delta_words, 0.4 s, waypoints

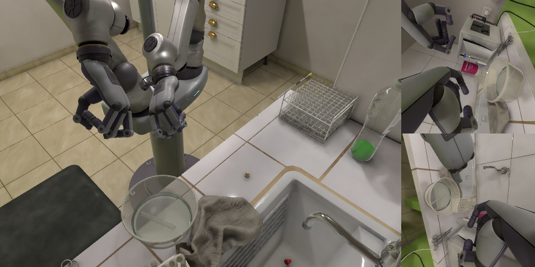R -219 437 421, -47 71 -53, 86 24 -45, 7, tips 17 30 113, 25 72 114, 5 36 99, -11 31 88. L -51 531 510, 49 73 -48, 30 38 88, 6, tips 17 -31 113, 25 -71 114, 5 -36 99, -11 -30 88. Camera 1583, 0 71 70, 100 0 0

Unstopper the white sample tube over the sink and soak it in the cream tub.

done
